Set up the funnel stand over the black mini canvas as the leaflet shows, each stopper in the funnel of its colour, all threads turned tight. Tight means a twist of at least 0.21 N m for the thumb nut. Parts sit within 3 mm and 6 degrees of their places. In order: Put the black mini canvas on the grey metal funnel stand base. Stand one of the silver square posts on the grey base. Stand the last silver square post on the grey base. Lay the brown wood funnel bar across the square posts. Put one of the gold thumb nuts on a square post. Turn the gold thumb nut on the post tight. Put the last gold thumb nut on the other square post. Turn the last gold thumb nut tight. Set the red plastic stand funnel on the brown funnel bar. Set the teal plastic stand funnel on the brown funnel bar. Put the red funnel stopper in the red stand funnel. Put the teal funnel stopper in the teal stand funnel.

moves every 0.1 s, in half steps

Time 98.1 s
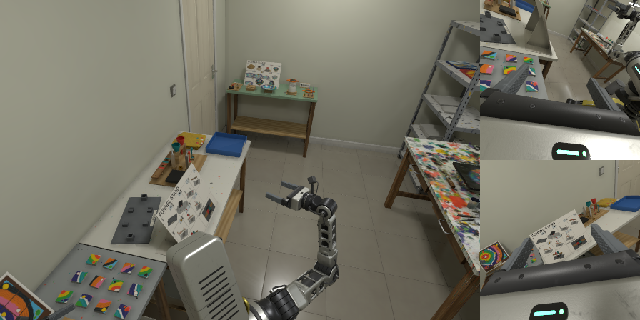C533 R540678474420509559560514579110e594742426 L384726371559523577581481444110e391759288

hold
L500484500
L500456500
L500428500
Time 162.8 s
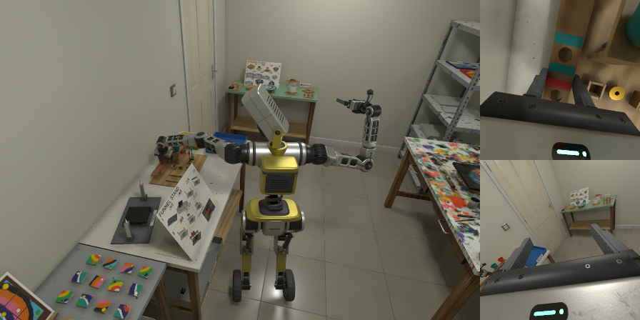C533 R659649648464509593593514535110e679714579 L377773658488593533597519484046e451706618

L500412500
L500398500
L500392498
L499390496
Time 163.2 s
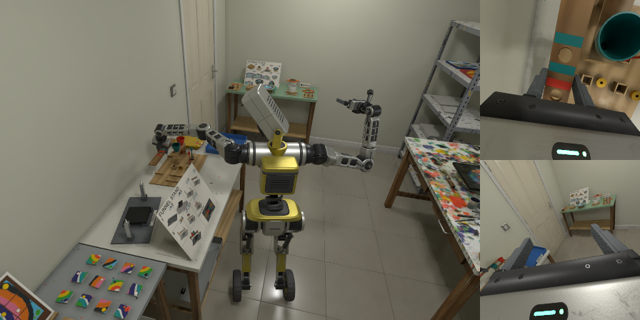C533 R659649648464509593593514535110e679714579 L377751657488593533597519484046e453694622

L499396488
L496424454500498500500
L493458417500496500500
L493486397500494500500
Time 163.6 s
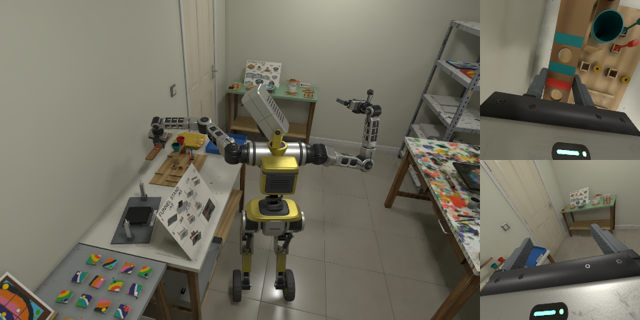C533 R659649648464509593593514535110e679714579 L376737645487593533597519486046e455684623

L494500393500494500500
L493508391500494500500
L493510389498494500500
L493508389498494500500
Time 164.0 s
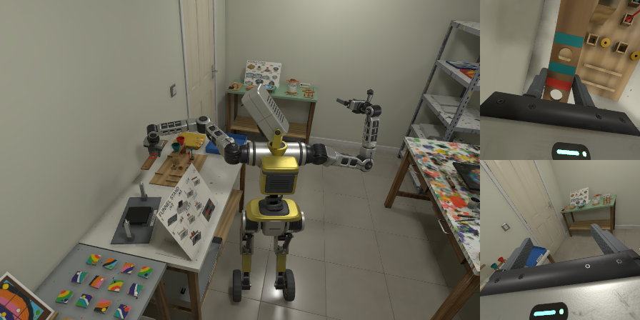C533 R659649648464509593593514535110e679714579 L374739621485593532598519490046e453682621

L493508389500494500500
L493508389500494500500
L493508389
L493506389500494498500e458510460
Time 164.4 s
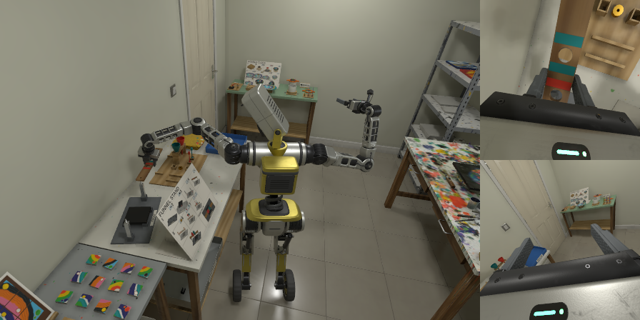C533 R659649648464509593593514535110e679714579 L373740597484593532598519493046e446681615

L493506389500494498500e457510454
L493508389500494500500
L493508391500494500500
L493506391498494500500
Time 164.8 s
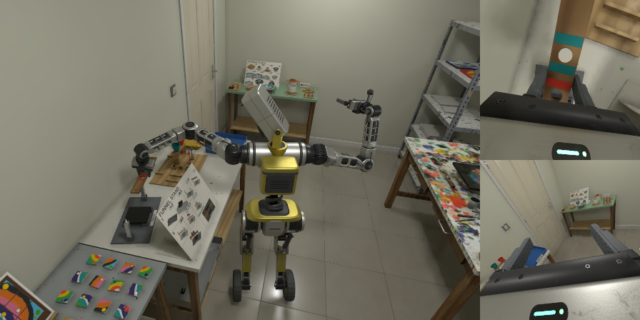C533 R659649648464509593593514535110e679714579 L371742573483593531598518498046e436683604

L493506389498494500500
L493508389500494500500
L493508391500494500500
L492508391500494502500
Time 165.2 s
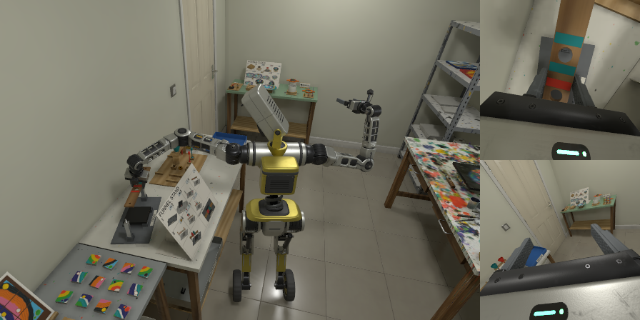C533 R659649648464509593593514535110e679714579 L370743552482594530598518502046e428685588

L492506395500494502500
L496506413500494500500
L498504437
L497500470
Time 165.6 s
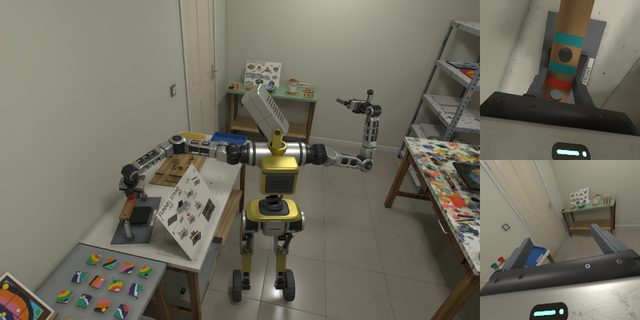C533 R659649648464509593593514535110e679714579 L369745533481593530598519505046e424688573

L498500492
L500500500
hold
L500500500
L500510502
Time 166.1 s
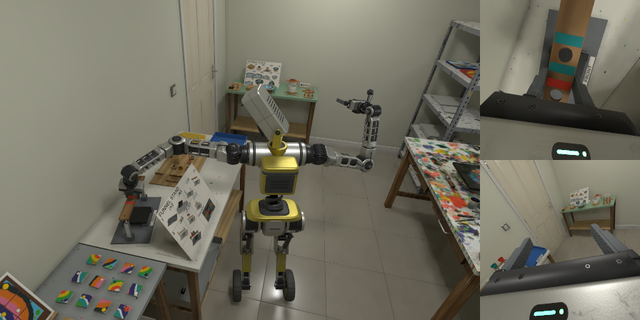C533 R659649648464509593593514535110e679714579 L369745532480593530598519505046e424689572

L500522502498498500500
L500526502
L500526502
L502526500
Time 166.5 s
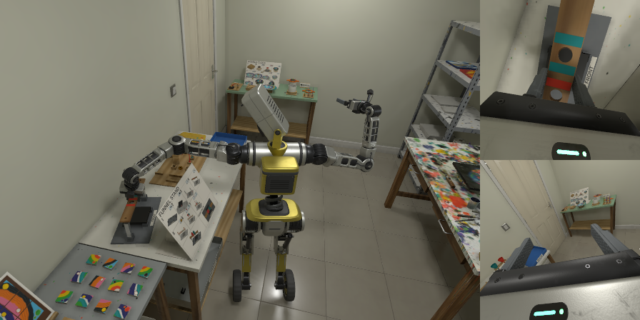C533 R659649648464509593593514535110e679714579 L368749532480594529598519506046e424689573

L502524498
L500514500
hold
hold
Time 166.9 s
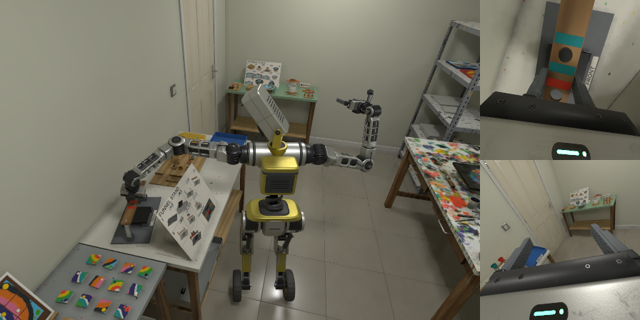C533 R659649648464509593593514535110e679713579 L369754532480594529598519506046e424689572

hold
L500500500500500500513
hold
hold
hold
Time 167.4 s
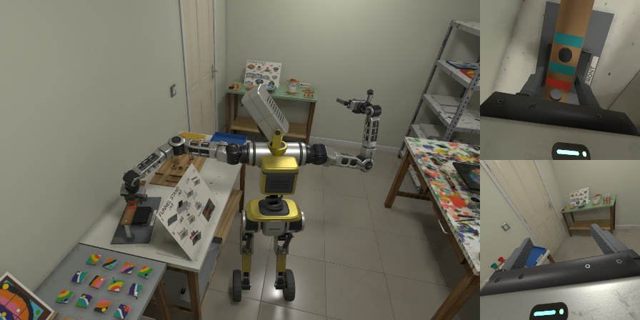C533 R659649648464509593593514535110e679714579 L369754532480594529598519506059e424689572

L503484495
L508458490
L513444505500492498490
L521444536501480496500
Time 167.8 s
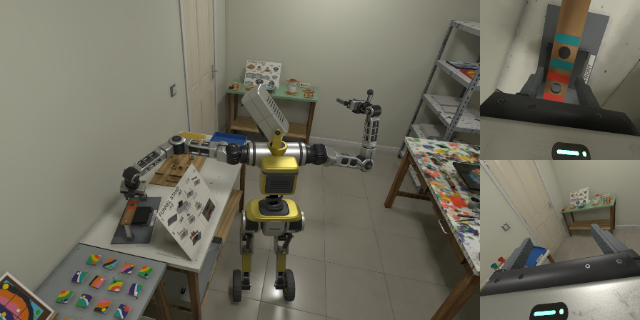C533 R659649648464509593593514535110e679714579 L370746532480594528598519508059e424688574

L526454570500466492500e522484589
L531472598500454490500e538482614
L533488616499448488500e552486621
L534494620499446488500
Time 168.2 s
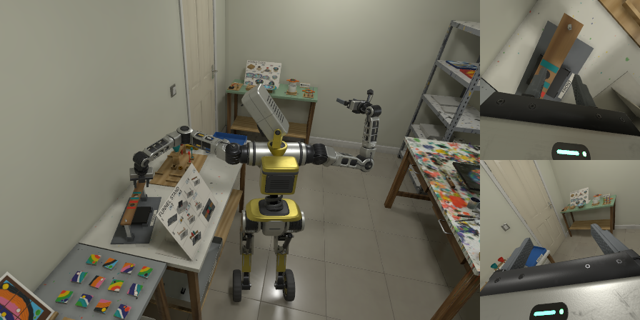C533 R659649648464509593593514535110e679714579 L377739551478595522591512539049e432684597

L534494620501446487500
L534496620501448487500
L533500620501448487500
L533504620499446486500
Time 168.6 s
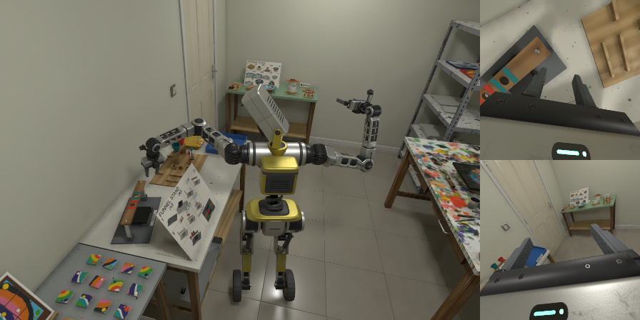C533 R659649648464509593593514535110e679713579 L384739577480597513570505571049e449683618

L533506620499446486500
L533510620501446487500
L533514620501446487500
L533520618501446487500
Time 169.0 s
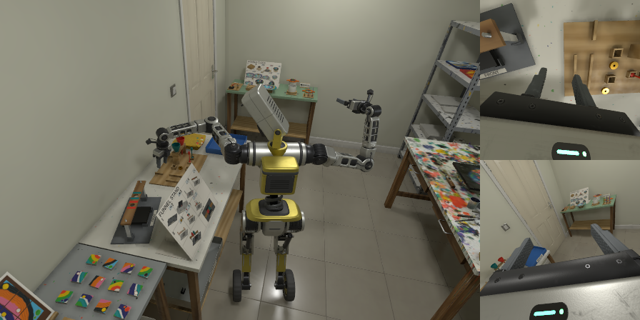C533 R659649648464509593593514535110e679713579 L392741603485599506537500593049e465686629

L533528616500446490500
L534538613500448490500
L531550610502450489500
L530564604502454489500
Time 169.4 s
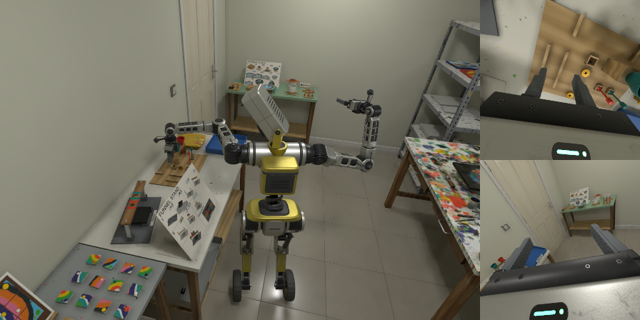C533 R659649648464509593593514535110e679713579 L399749627492600501500499600049e475691633

L528574596502456489500
L526580588500460492500
L520576571501468494500
L513566548501478496500
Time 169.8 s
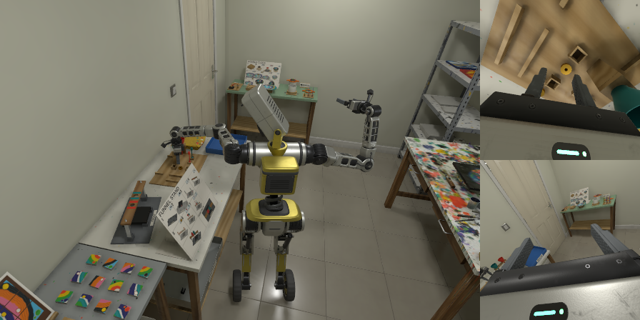C533 R659649648464509593593514535110e679714579 L405766646498600499472500596049e475700633

L508558527502486498500
L503554514502492498500
L501552504
L498548500
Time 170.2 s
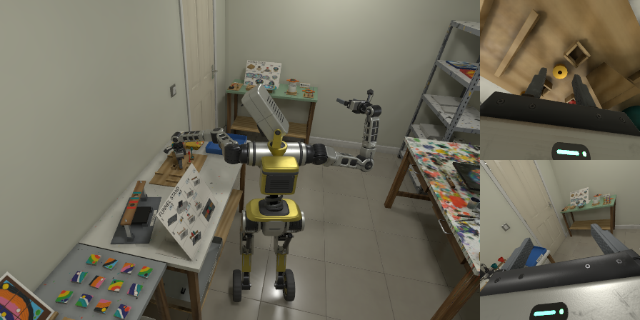C533 R659649648464509593593514535110e679714579 L406778650501600499465501594049e473706631

L500534500
L500516500
hold
hold
hold
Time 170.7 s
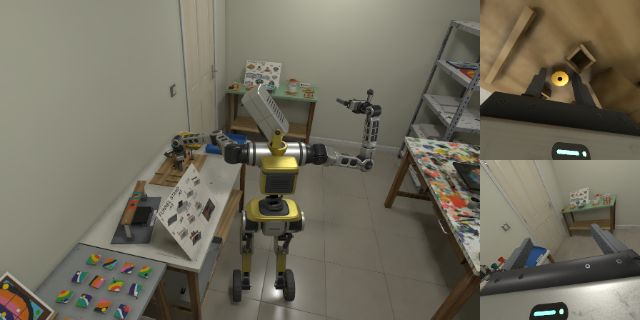C533 R659649648464509593593514535110e679714579 L406783650500600500465500594049e472709630

L500498498500500502494
L500498498500500502471
L498498498
hold
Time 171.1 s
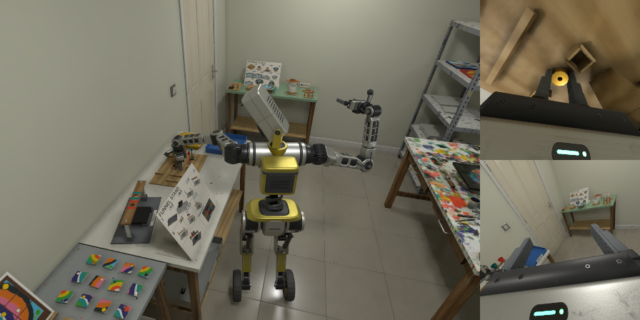C533 R659649648464509593593514535110e679714579 L405782650500600500465500594029e473709631

hold
L500494500
L500472500
L499448496500498500500
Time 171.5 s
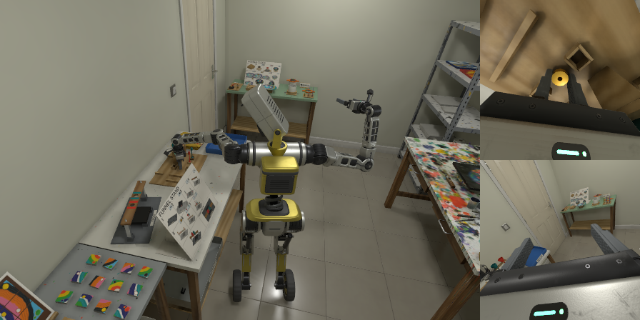C533 R659649648464509593593514535110e679714579 L405778650500600500465500594029e473707631

L494434483500484500500
L484434467500466500500
L473448447500446500500
L468462431500430498500
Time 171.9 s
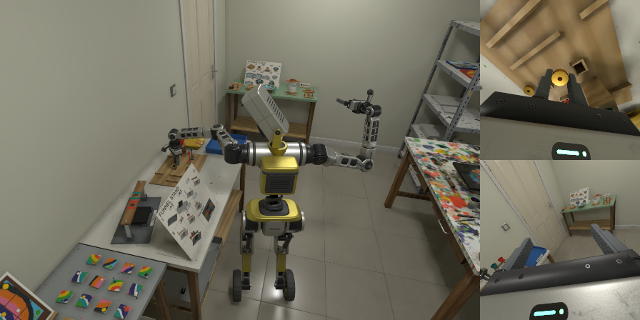C533 R659649648464509593593514535110e679714579 L401766641499600500438500579029e473700632

L465468426500424498500
L464468424500424500500
L465468426500424500500
L465470426500424500500
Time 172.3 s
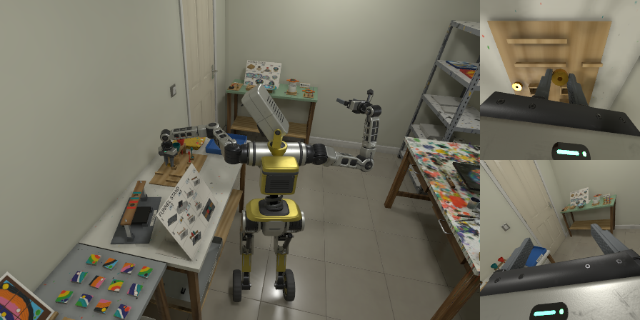C533 R659649648464509593593514535110e679714579 L393759625500600500405500532029e466696629

L465470426500424500500
L465468426498424500500
L465468426498426500500
L465468426500426500500
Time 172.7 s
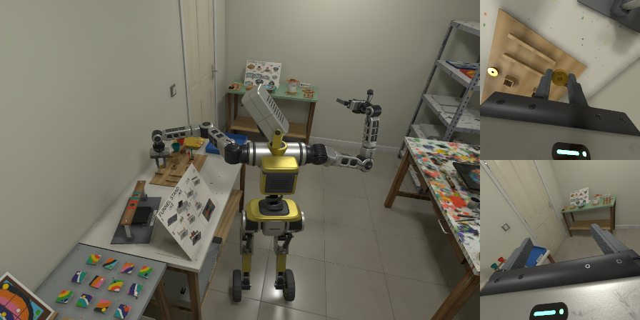C533 R659649648464509593593514535110e679714579 L386752609500600500403500476029e457693625

L465470426500424500500
L465468426500424500500
L465468426500424502500
L465468426500424502500
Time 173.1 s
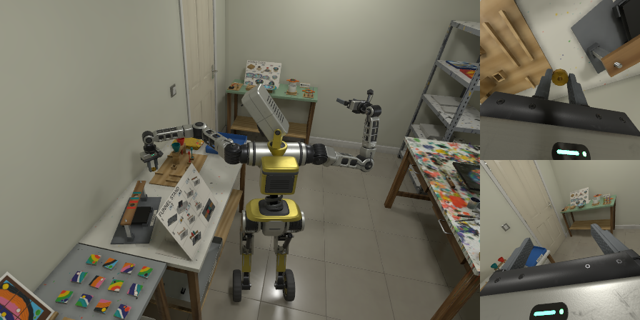C533 R659649648464509593593514535110e679714579 L378745592500600500432500427029e447690617

L465470426500424500500
L463470426500424500500
L465470428500426500500
L468470431500430500500
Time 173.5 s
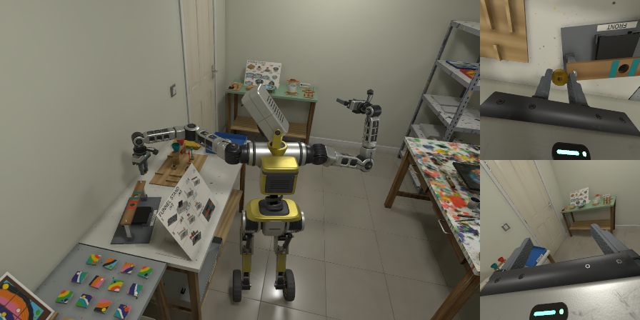C533 R659649648464509593593514535110e679714579 L370739577500600500481500402029e438687606

L475476444500444500500
L481484461500460502500
L490492482500480502500
L499498494500494500500
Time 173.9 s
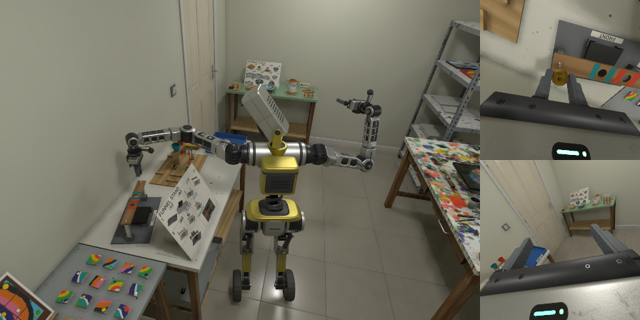C533 R659649648464509593593514535110e679714579 L367736570500600500506500400029e433686599

hold
L500500502
hold
L500510500
L500520500e500514502
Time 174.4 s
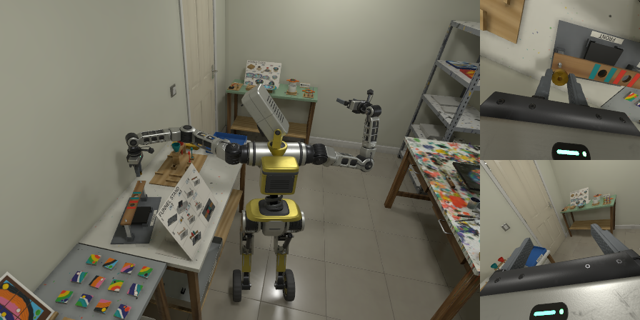C533 R659649648464509593593514535110e679714579 L367736570500600500506500400029e433686599

L500530500e501522504
L500536500e500516502
L500536500e500514502
L500530502e500514502
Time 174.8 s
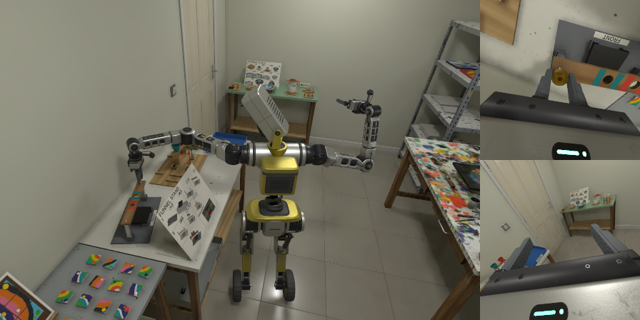C533 R659649648464509593593514535110e679714579 L367744570500600500505500400029e433690599

L500524500e500510502
L500522500500498500500e500508500
L500512500e500504500
Le500500500
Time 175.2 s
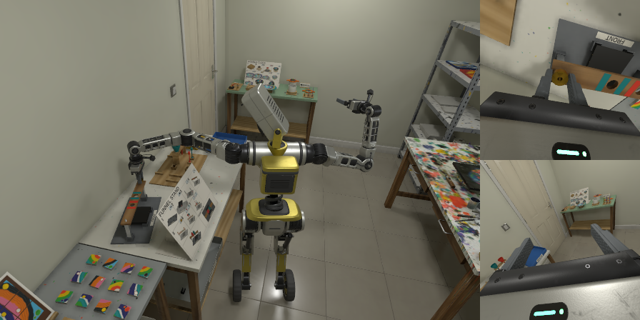C533 R659649648464509593593514535110e679714580 L367748570500600500506500400029e433692599

hold
hold
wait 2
L500498500500542500500
L500498500500582500500
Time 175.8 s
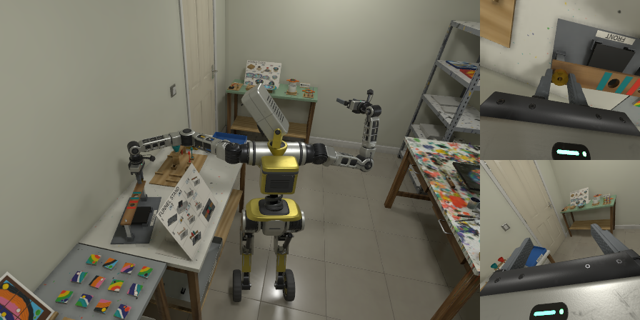C533 R659649648464509593593514535110e679714580 L367749570500600500494500400029e433692599

L500498500500596500500
L500498500500598500500
L500498500500600500500
L500498500500586500511
